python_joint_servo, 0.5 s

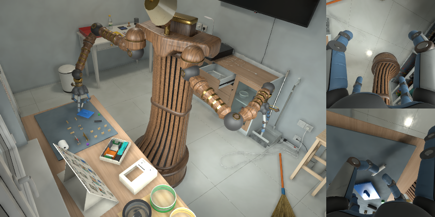R joints 98 100 -131 115 84 -45 -116, 373 -621 32, 6 5 -100, -66 75 0, 20, tips 0 -20 163, 145 0 159, 0 20 163, -143 0 161. L joints 62 76 86 115 -79 -99 53, -152 713 211, 0 0 -100, 66 75 0, 195, tips 0 110 179, 110 0 179, 0 -110 179, -110 0 179. Torso joints 343. Base. Camera 1322 837 1279, -66 -42 -62, -58 82 6
right.servo_j([1.704, 1.746, -2.290, 2.009, 1.460, -0.778, -2.022])
right.gripper.move(0.020)
right.move_thumb(0.000, -0.020, 0.163)
right.move_index(0.145, 0.000, 0.159)
right.move_middle(0.000, 0.020, 0.163)
right.move_ring(-0.143, 0.000, 0.161)
left.servo_j([1.075, 1.329, 1.507, 2.015, -1.382, -1.732, 0.924])
left.gripper.move(0.195)
left.move_thumb(0.000, 0.110, 0.179)
left.move_index(0.110, 0.000, 0.179)
left.move_middle(0.000, -0.110, 0.179)
left.move_ring(-0.110, 0.000, 0.179)
torso.move(0.343)
base.move(0.000, 0.000, 0.000)

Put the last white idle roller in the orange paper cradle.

right.servo_j([1.686, 1.705, -2.323, 1.974, 1.421, -0.759, -2.009])
right.gripper.move(0.019)
right.move_thumb(0.000, -0.019, 0.163)
right.move_index(0.147, 0.000, 0.158)
right.move_ring(-0.147, 0.000, 0.156)
left.servo_j([1.074, 1.327, 1.511, 2.014, -1.377, -1.729, 0.925])
torso.move(0.346)
